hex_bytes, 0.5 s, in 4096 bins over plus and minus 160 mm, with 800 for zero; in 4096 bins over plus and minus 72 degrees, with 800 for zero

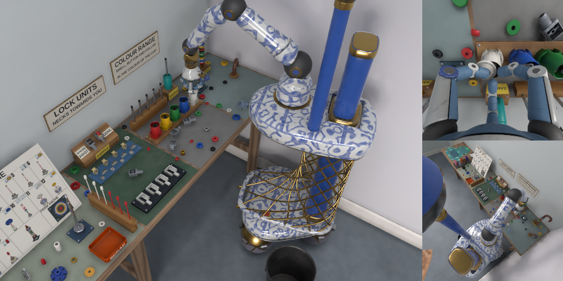R -93 1289 1578, 0 100 0, -91 0 -42, 17, tips 0 -15 130, 15 9 133, -15 8 132. Base. Camera 1376, 0 72 69, 100 0 0

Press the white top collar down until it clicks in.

7FC80273D800800800DC780080A7FA7FB7FC7F28217F27EC800800800
